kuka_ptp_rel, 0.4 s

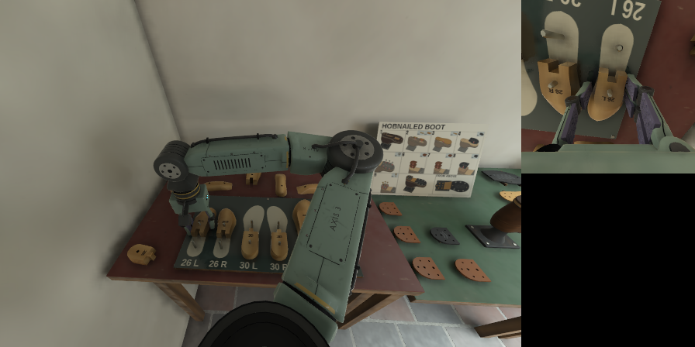R joints 33 106 -83 127 107 -86 84, 544 200 874, 0 0 -100, -16 99 0, 53. Torso joints 614. Base. Camera 240 3 1352, 76 3 -65, 4 -100 0

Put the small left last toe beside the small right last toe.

PTP_REL {A1 0.22, A2 0.07, A3 0.05, A4 0.01, A5 0.20, A6 0.04, A7 -0.27}
GRIP(63.1)
